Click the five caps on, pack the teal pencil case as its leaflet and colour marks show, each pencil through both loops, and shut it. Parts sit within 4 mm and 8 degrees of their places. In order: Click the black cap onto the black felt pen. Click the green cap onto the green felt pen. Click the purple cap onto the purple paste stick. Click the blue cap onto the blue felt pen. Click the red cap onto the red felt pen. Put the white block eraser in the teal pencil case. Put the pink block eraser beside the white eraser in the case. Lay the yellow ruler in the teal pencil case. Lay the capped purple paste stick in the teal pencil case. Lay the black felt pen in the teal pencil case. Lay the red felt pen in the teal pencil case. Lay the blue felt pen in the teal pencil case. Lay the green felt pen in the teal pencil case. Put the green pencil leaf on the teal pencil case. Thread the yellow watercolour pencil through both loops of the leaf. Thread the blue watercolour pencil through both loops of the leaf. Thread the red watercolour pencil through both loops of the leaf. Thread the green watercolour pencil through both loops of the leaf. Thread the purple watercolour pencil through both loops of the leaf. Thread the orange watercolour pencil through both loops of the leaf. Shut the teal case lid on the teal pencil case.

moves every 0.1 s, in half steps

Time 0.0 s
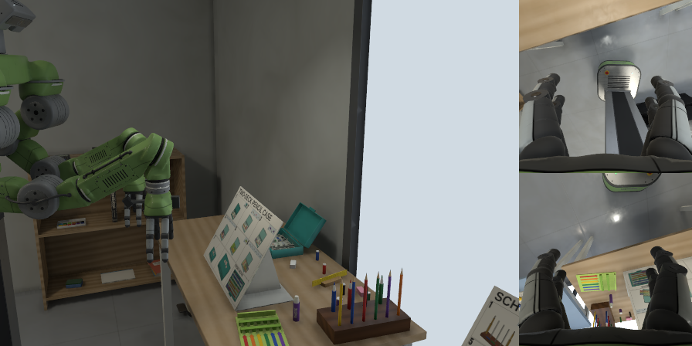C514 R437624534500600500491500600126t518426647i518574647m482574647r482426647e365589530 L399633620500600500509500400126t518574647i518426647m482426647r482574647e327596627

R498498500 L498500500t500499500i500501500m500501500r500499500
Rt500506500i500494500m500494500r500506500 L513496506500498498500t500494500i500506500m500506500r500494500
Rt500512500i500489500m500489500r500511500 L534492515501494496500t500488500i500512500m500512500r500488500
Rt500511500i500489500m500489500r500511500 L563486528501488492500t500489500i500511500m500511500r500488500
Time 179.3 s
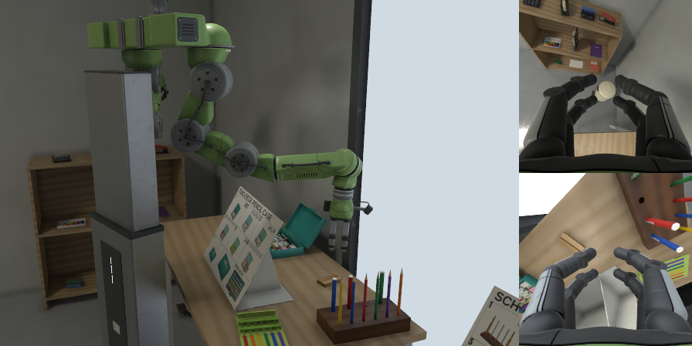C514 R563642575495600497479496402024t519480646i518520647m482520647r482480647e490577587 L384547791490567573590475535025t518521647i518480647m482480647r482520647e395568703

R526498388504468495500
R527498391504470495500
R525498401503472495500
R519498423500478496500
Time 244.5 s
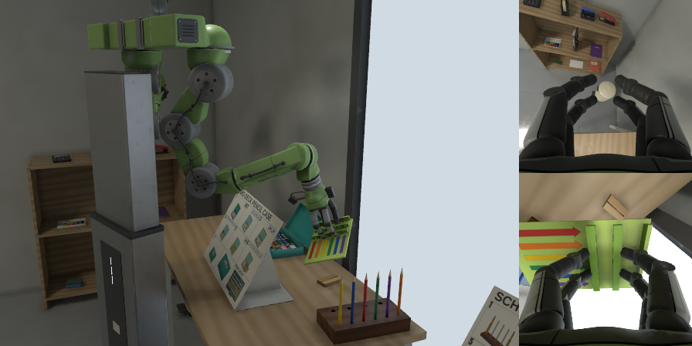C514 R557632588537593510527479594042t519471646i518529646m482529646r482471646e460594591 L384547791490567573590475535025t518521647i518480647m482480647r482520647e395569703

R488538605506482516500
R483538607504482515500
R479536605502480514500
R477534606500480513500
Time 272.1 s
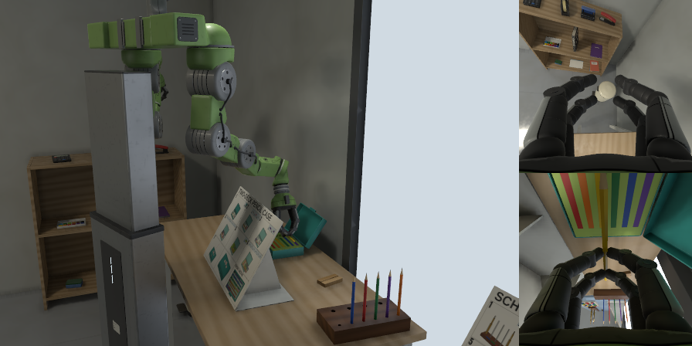C514 R528663655514589457595500531001t519491647i518509647m482505646r482494645e484579619 L383547791490567573590475535025t518521647i518480647m482480647r482520647e395569703

R490512506497498496500
hold
hold
hold
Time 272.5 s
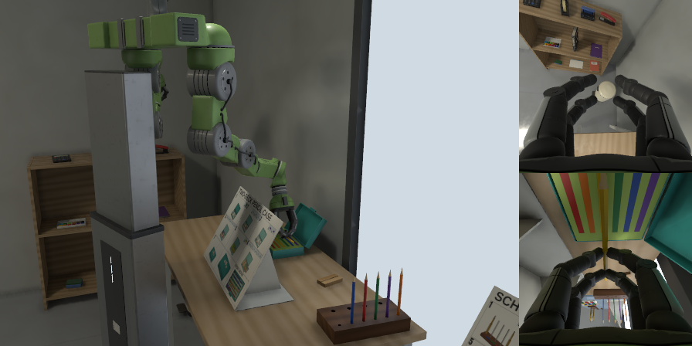C514 R528664656515589456595500531001t519491647i518509647m482505646r482494645e484579620 L384547791490567573590475535025t518521647i518480647m482480647r482520647e395569703

hold
hold
hold
hold
R499500497
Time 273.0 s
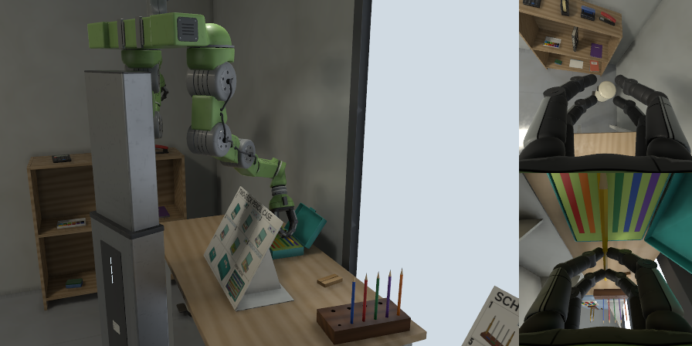C514 R528664656515589457595500531001t519491647i518509647m482505646r482494645e484579620 L384547791490567573590475535025t518521647i518480647m482480647r482520647e395569703

hold
R499502497e501512503
R498520499498500499500
R496538503497500501500
R497540507
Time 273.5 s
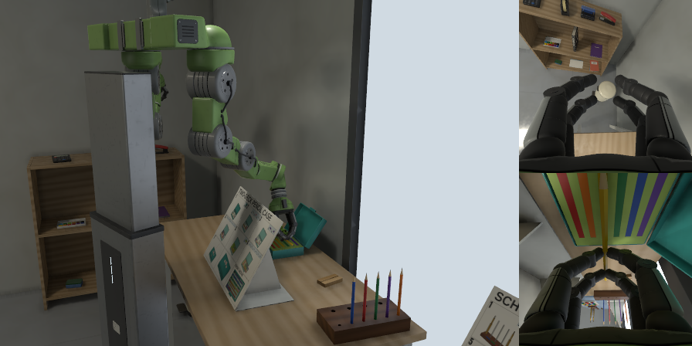C514 R527668656514588455595500531001t519491647i518509647m482505646r482494645e485581622 L384547791490567573590475535025t518521647i518480647m482480647r482520647e395569704

R496532509
R493518514
R490508522
R490502526
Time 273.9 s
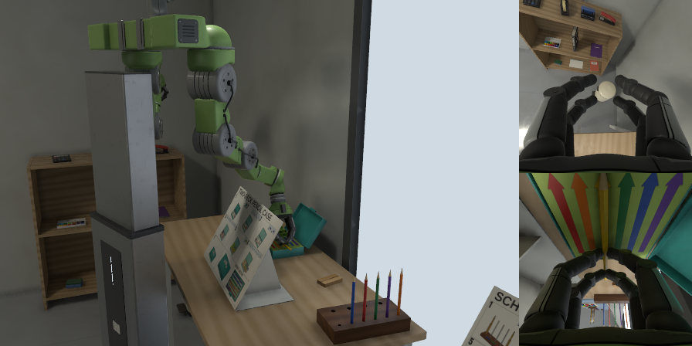C514 R526672660514588455595501531001t519491647i518509647m482505646r482494645e486582627 L384547791490567573590475535025t518521647i518480647m482480647r482520647e395569704

R491500524
R493500514
hold
hold
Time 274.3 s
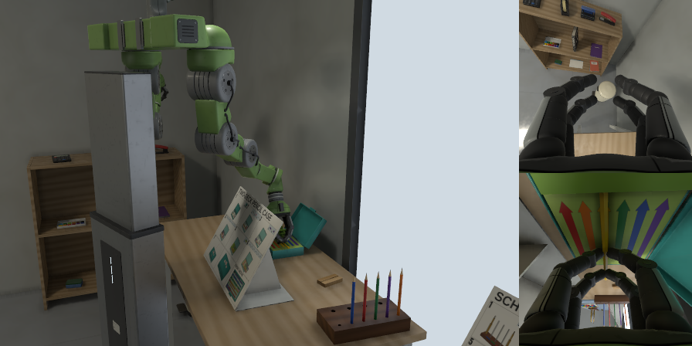C514 R525673664514588455595500531001t519491647i518509647m482505646r482494645e486581630 L384547791490567573590475535025t518521647i518480647m482480647r482520647e395569704

hold
Rt500508497i500488495m500490496r500510496
Rt500503499i500496499m500497499r500503499
Rt500499500i500501500m500501500r500499500
Rt500499500i500501500m500501500r500499500
Rt500498500i500502500m500502500r500498500
Rt500498500i500503500m500502500
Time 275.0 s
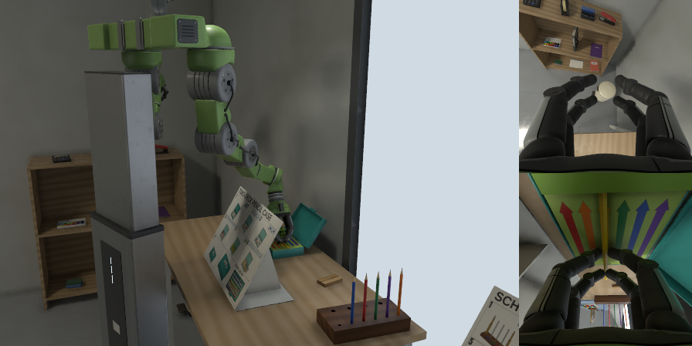C514 R525672664514588455595500531005t519489647i518511647m482507646r482491646e486581630 L384547791490567573590475535025t518521647i518480647m482480647r482520647e395569704

Rt500497500i500504500m500503500r500498500
Rt500496500
Ri500503500
Rt500497500i500503500
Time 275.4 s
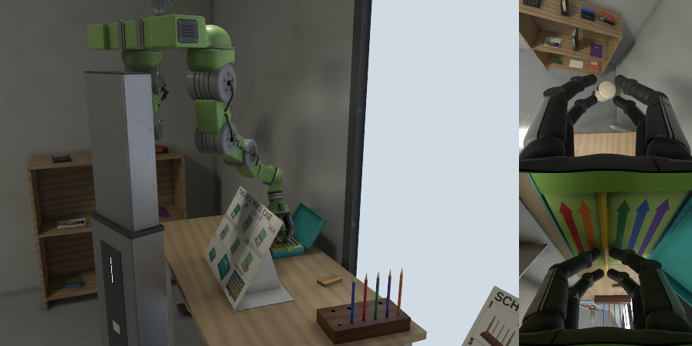C514 R525673664514588455595501531012t518486647i518514646m482510646r482490646e486581630 L384547791490567573590475535025t518521647i518480647m482480647r482520647e395569704

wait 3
Ri500501501
Rt500500501
Rt500501500i500500501
hold
hold
R506490483500498500500t500505500i500495500m500495500r500504500
R512482466i500494500
